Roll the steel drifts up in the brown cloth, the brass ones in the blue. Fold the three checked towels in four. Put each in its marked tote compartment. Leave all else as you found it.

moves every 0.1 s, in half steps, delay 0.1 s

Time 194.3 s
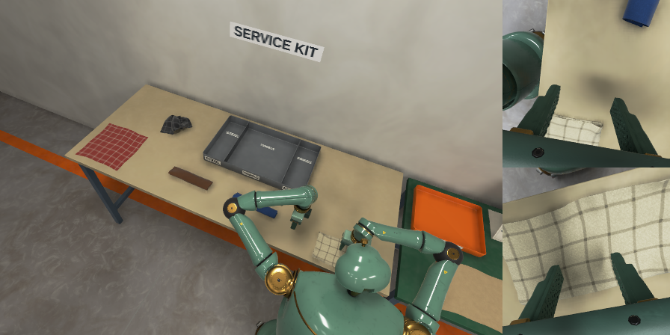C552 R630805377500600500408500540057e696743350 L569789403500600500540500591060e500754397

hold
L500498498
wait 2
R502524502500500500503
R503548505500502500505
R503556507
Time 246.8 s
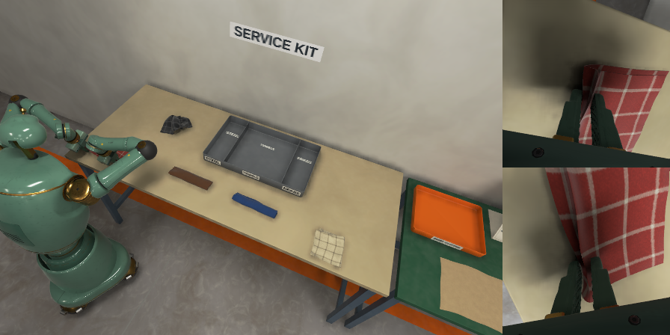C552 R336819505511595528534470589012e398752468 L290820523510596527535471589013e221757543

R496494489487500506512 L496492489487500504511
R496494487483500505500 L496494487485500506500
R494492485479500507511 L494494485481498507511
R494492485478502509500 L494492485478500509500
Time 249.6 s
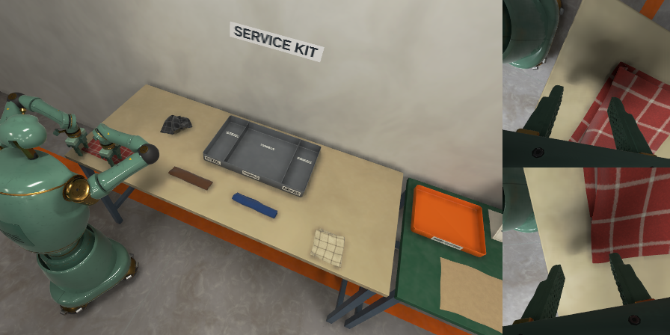C552 R340810497500600499526501597054e402750460 L289814515499600496513504599053e222752542

R539474508506486499500 L516488502504466499500
R538472506507484497500 L516486501504466499500
R537472508505484495500 L516486502502466500503
R539474508505486497504 L516486502502466500500
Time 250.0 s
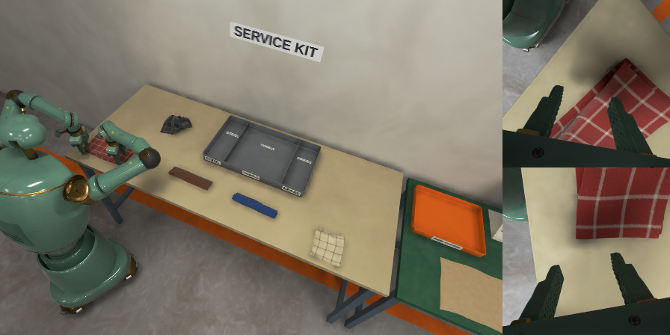C552 R349805498501600503514496599057e405748452 L293811515500600499487501599053e225747540

R539474508507486497500 L516486502502466498500
R537474508507484497500 L518486501502466498500
R532476513505484495500 L520490501502466500500
R529480519505482495503 L522494499502466500500
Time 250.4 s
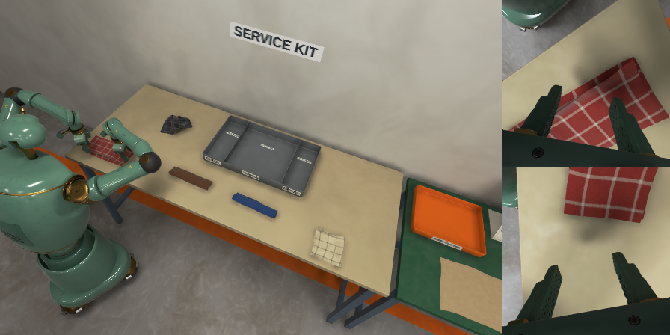C552 R358799500503600508502492600061e407746446 L297808516500600500461500592056e229741537

R529480521507482495500 L523496498500466500503
R529480521507482493500 L523494498500466498500
R529480521507482493500 L522494499500466498500
R527480520505482493503 L522494499500466500500
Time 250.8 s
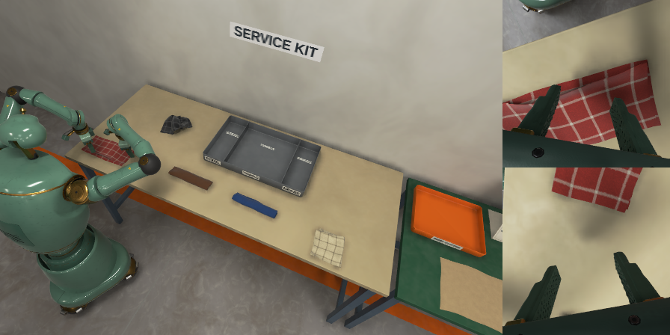C552 R364795505505599513488488599064e408745443 L302807516500600500439500579059e234737535

R527480520505482493500 L525494498500466500500
R527480520507480493500 L525496498500466498500
R527480520507480495500 L524494500500468498503
R527480520505482495504 L522494499500468500500
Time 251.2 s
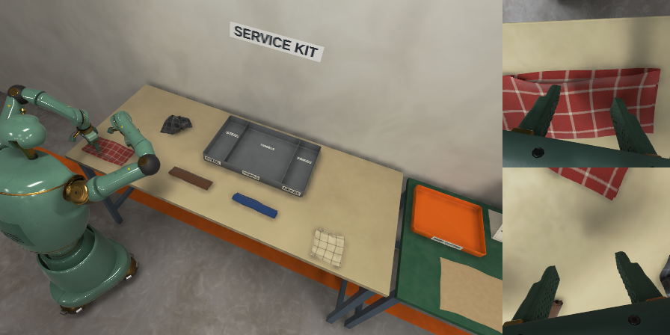C552 R370791509508598518474484595067e408744441 L307806516500600500420500560059e239733532

R529480521507482493500 L522496499500466500500
R527480520507484493500 L523496498500468498500
R516488513505490497500 L514496498500480498500
hold
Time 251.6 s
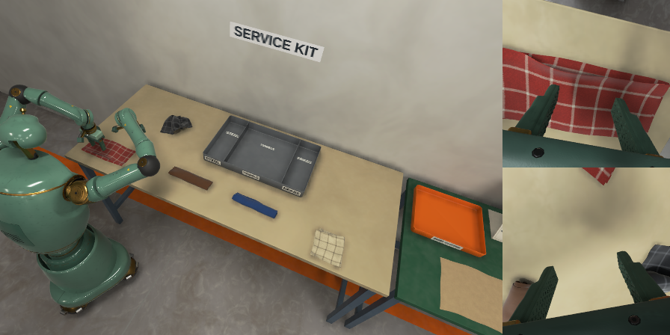C552 R377786514509597524460482590071e408744440 L313805516500600500408500539062e244731529

hold
R498498498
hold
hold
L501518496500502500500
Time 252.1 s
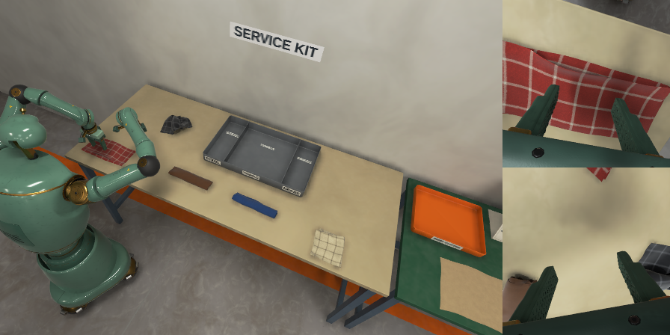C552 R377786515509597525459481589071e408744440 L313805516500600500407500536062e244730528

L503538492
L506546491502504500500
L505542493502504500500
L500530490500502500500
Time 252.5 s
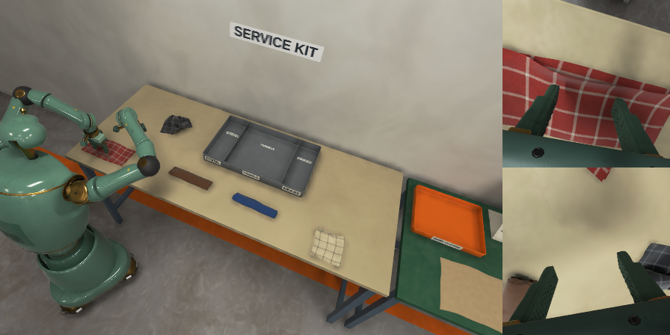C552 R377786515509597524459481589071e408744440 L314812515500600500407500538062e247733529

L496518489
L496512489
L496512489
L497514491
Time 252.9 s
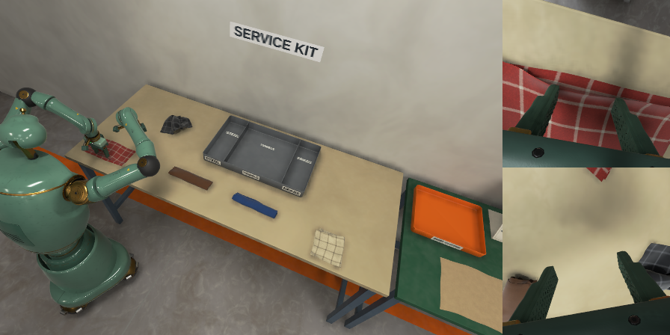C552 R377786515509597525459481589071e408744440 L314817513500600500408500538062e249736530

L499514496
L498514498
L498514498
hold
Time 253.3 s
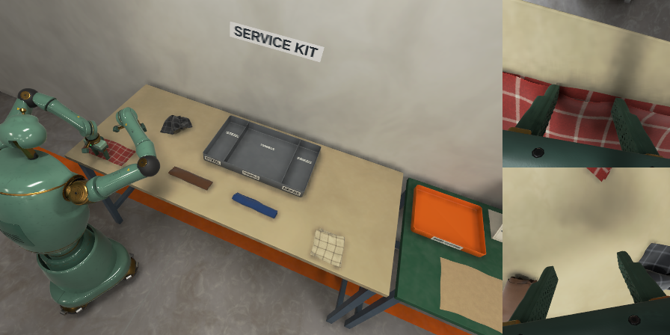C552 R377786515509597524459481589071e408744440 L313820512500600500408500538062e249737531

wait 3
L498500498
L498498498
L500492500
L502486502
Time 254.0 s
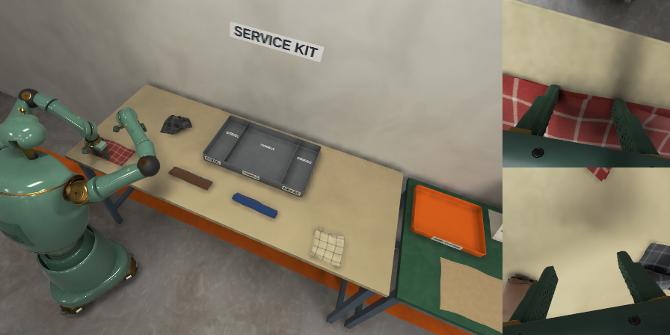C552 R377786515509597524459481589071e408744440 L313821511500600500408500538062e250737531

L501482504
L503484509
L508490526
L515498543
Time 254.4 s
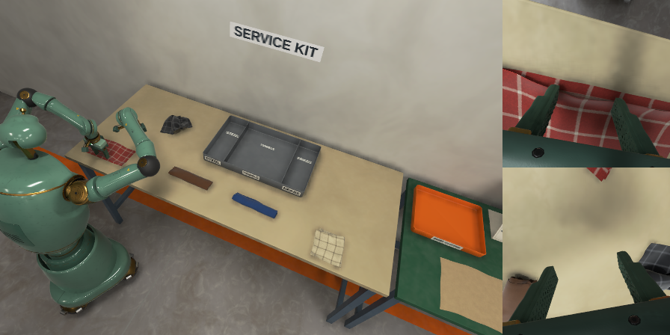C552 R377786515509597525459481589071e408744440 L314818513500600500408500538062e249736530

L518502551
L517502545
L510506526
L503510509
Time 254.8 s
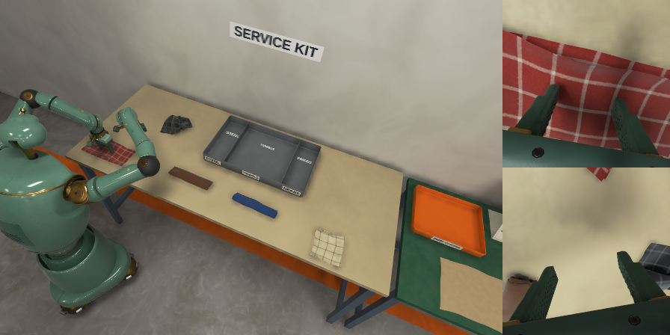C552 R377786515509597524459481589071e408744440 L317818522500600500408500538062e249740532

L500512500
L500510500
L500510500
L500510500
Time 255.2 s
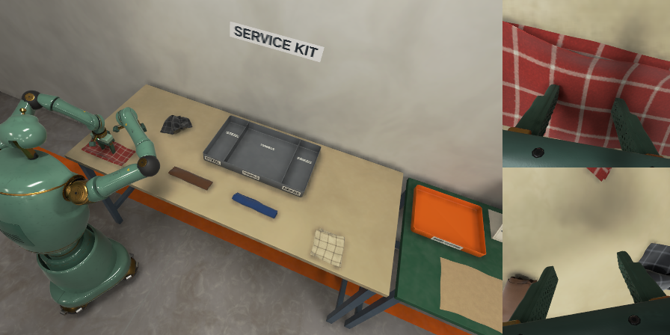C552 R377786515509597525459481589071e408744440 L318821524500600500408500538062e250742533

L500506500
hold
hold
L500504500500500502493
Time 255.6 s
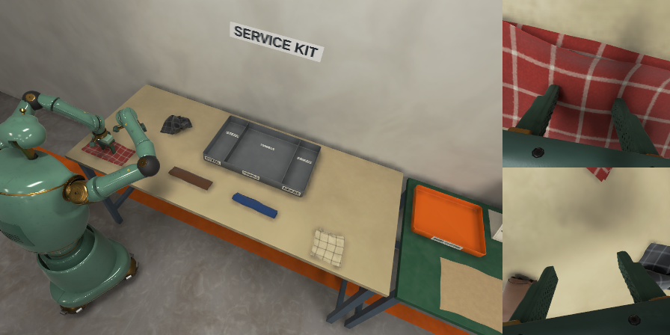C552 R377786515509597525459481589071e408744440 L318822524501600500408500538062e250742533

hold
L498504500
hold
hold
L498504500500500500494
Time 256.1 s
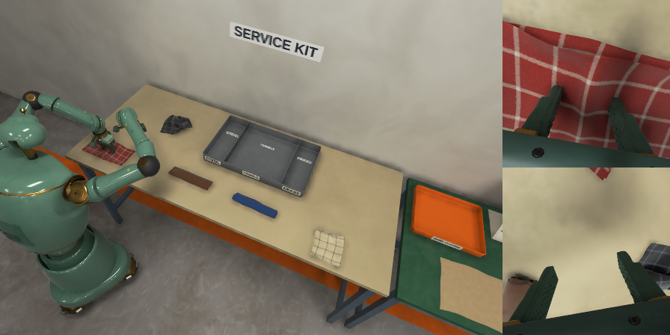C552 R377786515509597525459481589071e408744440 L318822524500600500408500538055e250742533

hold
hold
L498504500502500502493
hold
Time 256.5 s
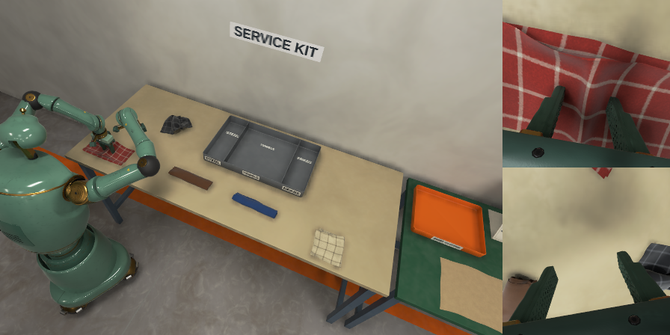C552 R377786515509597525459481589071e408744440 L318822524501600500408501538049e250742533

hold
L498504500500500500494
hold
hold
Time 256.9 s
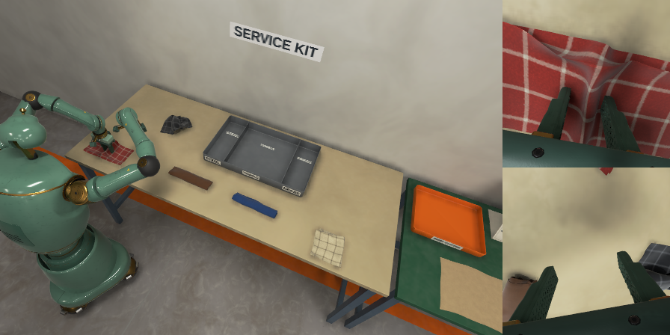C552 R377786515509597525459481589071e408744440 L318822524500600500408500538036e250742533

L498504500500500502493
hold
hold
L498504500500500500495
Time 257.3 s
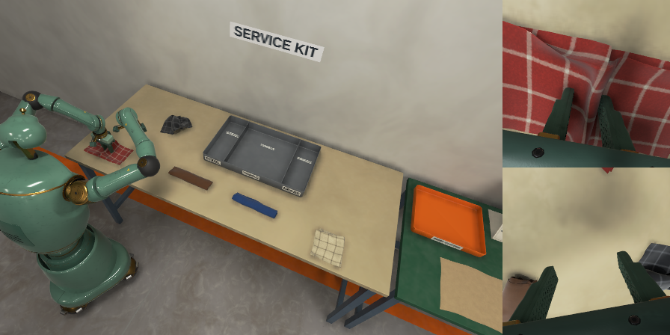C552 R377786515509597525459481589071e408744440 L318822524500600500408500538030e250742533

hold
hold
L498504500502500500492
hold
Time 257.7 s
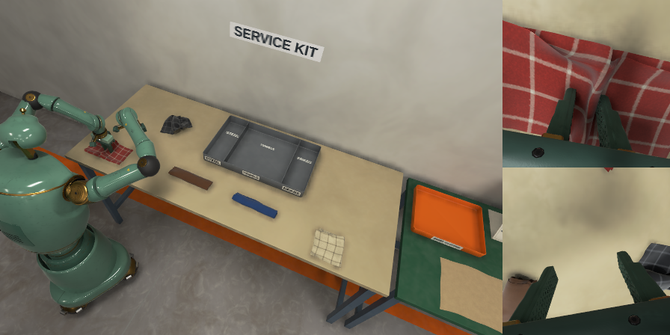C552 R377786515509597525459481589071e408744440 L318822524500600500408500538025e250742533

hold
L498504500500500502495
hold
L500504498
